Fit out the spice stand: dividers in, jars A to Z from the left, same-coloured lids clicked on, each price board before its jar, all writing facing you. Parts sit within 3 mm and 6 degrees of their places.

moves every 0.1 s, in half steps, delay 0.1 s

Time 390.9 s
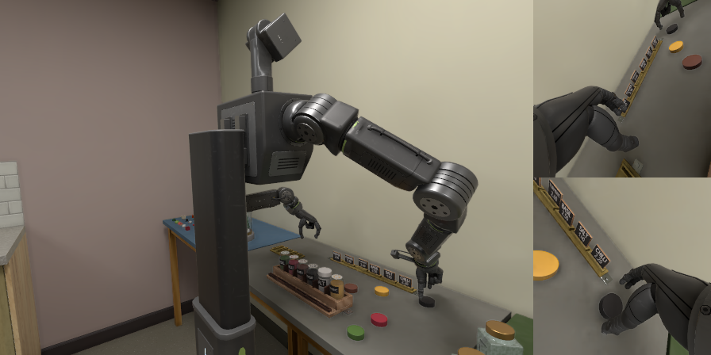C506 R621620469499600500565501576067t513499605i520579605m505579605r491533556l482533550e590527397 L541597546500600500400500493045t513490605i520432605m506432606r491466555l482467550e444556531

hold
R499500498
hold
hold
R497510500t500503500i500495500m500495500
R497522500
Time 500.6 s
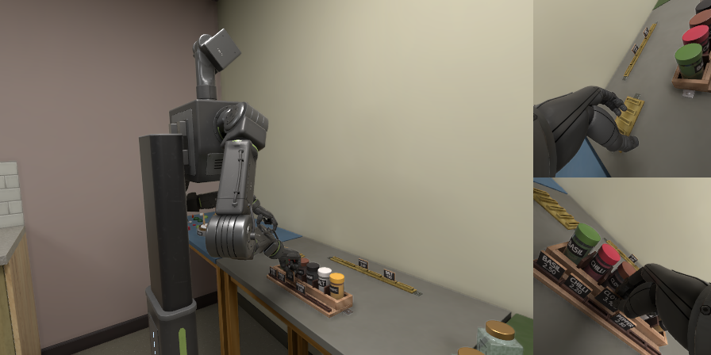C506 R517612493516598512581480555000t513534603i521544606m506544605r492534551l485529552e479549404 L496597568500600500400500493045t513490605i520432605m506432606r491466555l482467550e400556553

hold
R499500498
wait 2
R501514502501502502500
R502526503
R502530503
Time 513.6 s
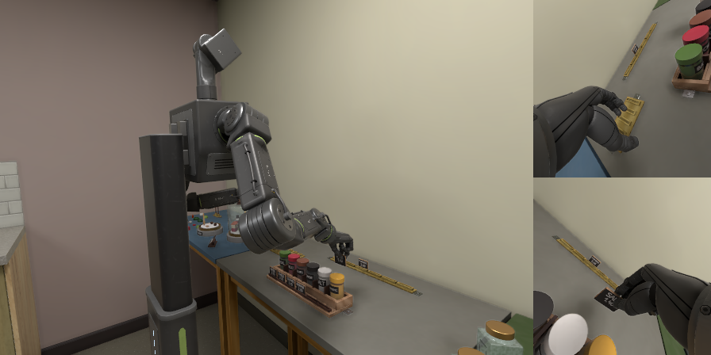C506 R556594481523596516579472554000t512535604i521544606m505546605r492534551l485529552e497541395 L496597568500600500400500493045t513490605i520432605m506432606r491466555l482467550e400556554

R398518455498500501500
R412536461495500504500
R431552470495500506500
R449562479496500508500
R466566486496500508500
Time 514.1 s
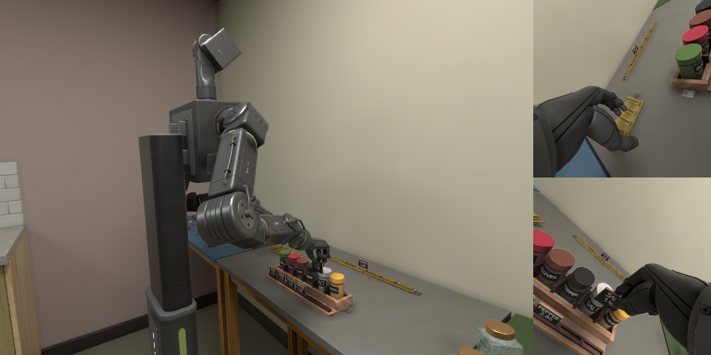C506 R537597473522596515579474555000t512535604i521544606m505546605r492534551l485529552e478536389 L496596568500600500400500493045t513490605i520432605m506432606r491466555l482467550e400556553

R478566491496500508500
R489560496495500506500
R496552498495500506500
R497536500
R499522498
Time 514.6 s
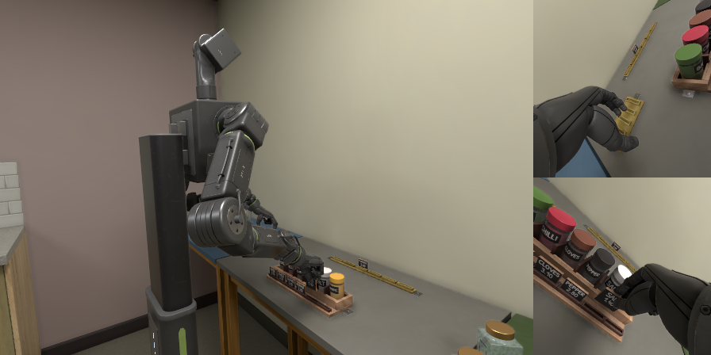C506 R532609471517598512581479555000t512535604i521544606m505546605r492534551l485529552e474539393 L496596568500600500400500493045t513490605i520432605m506432606r491466555l482467550e400556553

hold
hold
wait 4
R501500502
hold
hold
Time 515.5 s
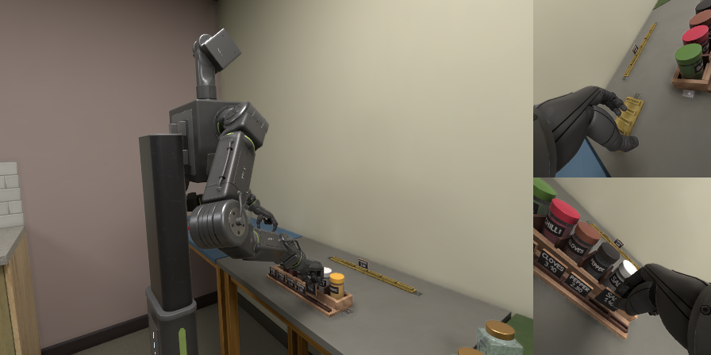C506 R532612470516598511581480555000t512535604i521544606m505546605r492534551l485529552e474540394 L496596568500600500400500493045t513490605i520432605m506432606r491466555l482467550e400556553

hold
R502512503498508501500
R505524506500514503500e491522524
R503526508500514503500
R502522506
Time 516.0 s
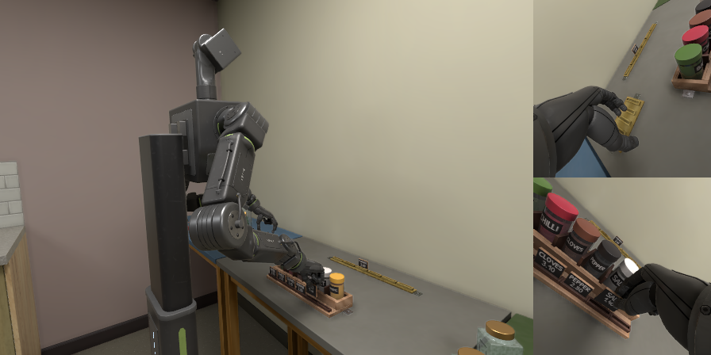C506 R533614471516598510583481552000t512535604i521544606m505546605r492534551l485529552e474541395 L496596568500600500400500493045t513490605i520432605m506432606r491466555l482467550e400556553

R500512503
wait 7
R499500498
hold
R499502498
R499504498
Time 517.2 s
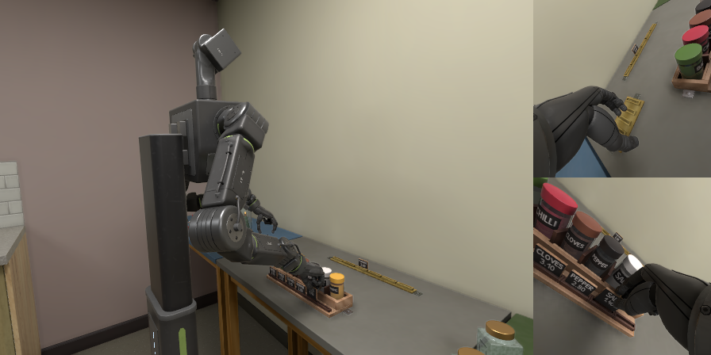C506 R533617471515598510585482550000t512535604i521544606m505546605r492534551l485529552e473543398 L496596568500600500400500493045t513490605i520432605m506432606r491466555l482467550e400556553

R499508498
R500512500
R500514500
R500512500
hold
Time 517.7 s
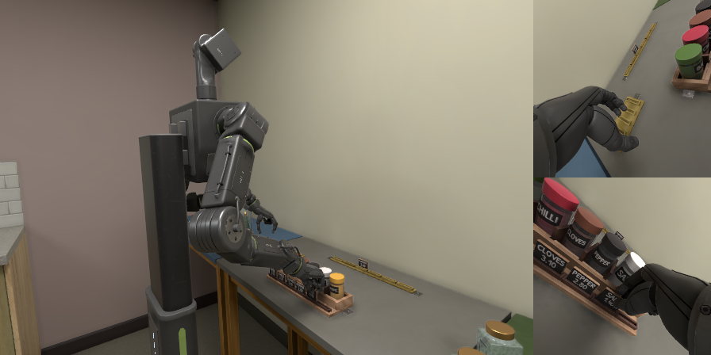C506 R533619471515598510585482550000t512535604i521544606m505546605r492534551l485529552e472544399 L496596568500600500400500493045t513490605i520432605m506432606r491466555l482467550e400556553

hold
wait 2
R500502500t503519492i497489496m500491496l500500501
Rt500499500i500499500m500499500l500501500
Ri500501500m500501500l501500500
Rt500499500i500502500m499502500l501500500
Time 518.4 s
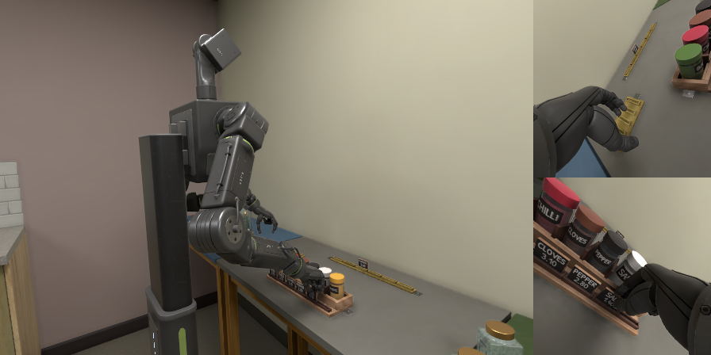C506 R533619471516598510585482550000t512534605i521545606m506546605r492534551l484529552e472544399 L496596568500600500400500493045t513490605i520432605m506432606r491466555l482467550e400556553

R499502498t500499499i500503499m499502499
Rt500498499i500503499m500503499
Rt500494500i499507499m500506500r500500502l500501500
Rt500495500i499505500m500505500r500500503l499502498
Ri499503500m500502500
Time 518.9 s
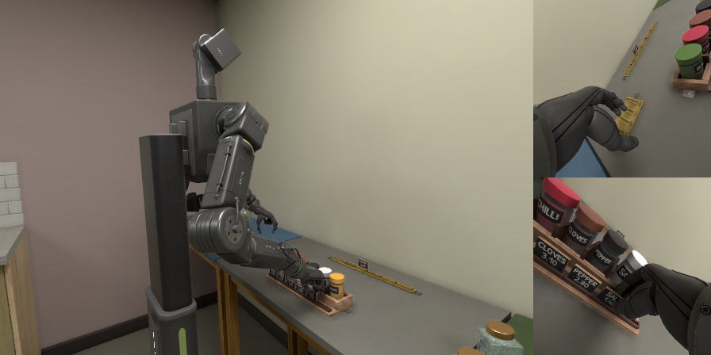C506 R533620471515598510585482550007t512530604i521549605m505550605r492534551l484529552e472544399 L496596568500600500400500493045t513490605i520432605m506432606r491466555l482467550e400556553

Rt501499500m500499500l499501500
Rr500500502l500501500
hold
Rl500501500
Rl500501500
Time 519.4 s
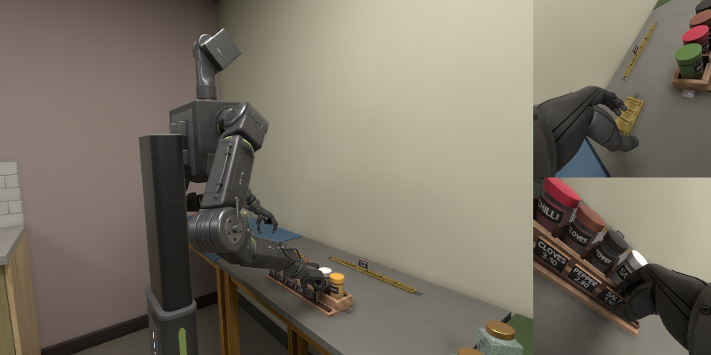C506 R533620471515598510585482550013t513527604i520552605m505552605r492534555l483531551e472544399 L496596568500600500400500493045t513490605i520432605m506432606r491466555l482467550e400556553

hold
Rl500501500
R498492501
R497476500
R497454500
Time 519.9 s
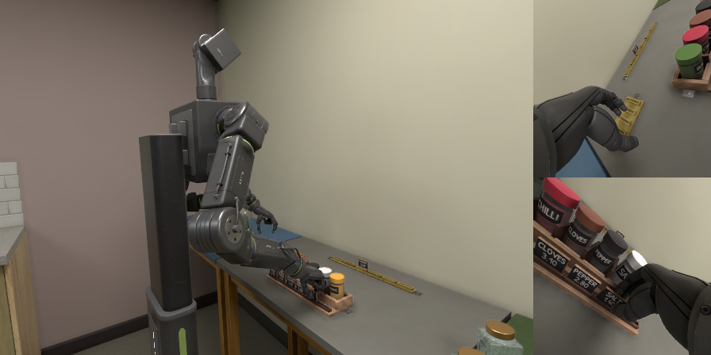C506 R533619471515598510585482550013t513527604i520552605m505552605r492534555l482532551e472544399 L496596568500600500400500493045t513490605i520432605m506432606r491466555l482467550e400556553

R501428502
R511406511
R528388527500498500500
R549384551e584500488
R572396574500496500500
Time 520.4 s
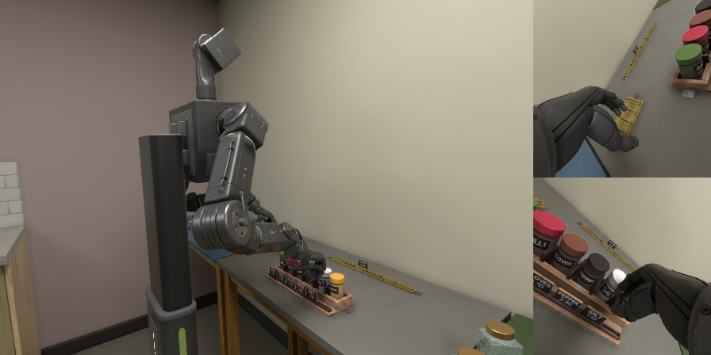C506 R535603473516598510585482550013t513527604i520552605m505552605r492534555l482532551e476540394 L496596568500600500400500493045t513490605i520432605m506432606r491466555l482467550e400556553

R591420592
R605446604500496500500
R611470612499496498500
R615490614499496498500
R614504616502496499500
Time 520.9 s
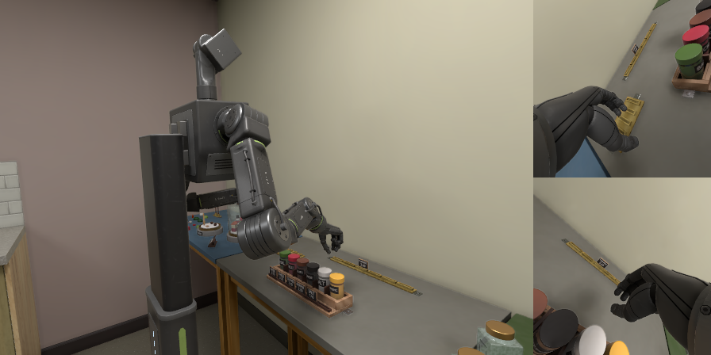C506 R554591492515598509584482552013t513527604i520552605m505552605r492534555l482532551e497548403 L496596568500600500400500493045t513490605i520432605m506432606r491466555l482467550e400556553

R614516616502496499500
R613524615502494499500e586520623
R611532612e581508625
R606538605502496499500e574498622
R599546596
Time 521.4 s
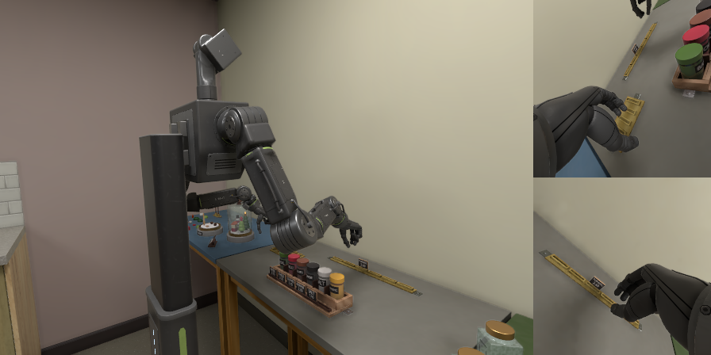C506 R577595514515598510582482555013t513527604i520552605m505552605r492534555l482532551e515555428 L496597568500600500400500493045t513490605i520432605m506432606r491466555l482467550e400556553

R584552584503498498500
R569560570
R551564554502498499500
R535568536502498499500
R521568521
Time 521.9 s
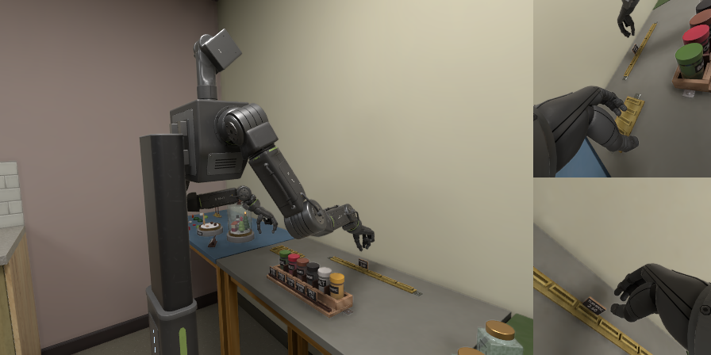C506 R592606530515598511581481555013t513527604i520552605m505552605r492534555l482532551e525553449 L496597568500600500400500493045t513490605i520432605m506432606r491466555l482467550e400556553

R509566508
R500560503
R497554500
R497544500
hold
